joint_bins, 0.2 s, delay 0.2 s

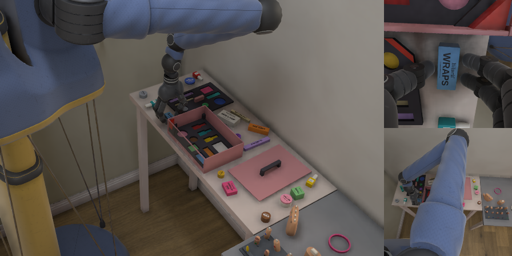R joints 81 18 -126 110 -56 -21 7, 538 -33 34, 0 -1 -100, -99 15 0, 37, tips 0 -30 177, 15 29 178, -15 29 178. Torso joints 930. Camera -454 -1245 1325, 51 56 -65, 76 -65 4

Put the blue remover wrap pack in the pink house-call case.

128 128 128 128 128 128 128 39 128 131 128 128 124 128 128 123 128 128
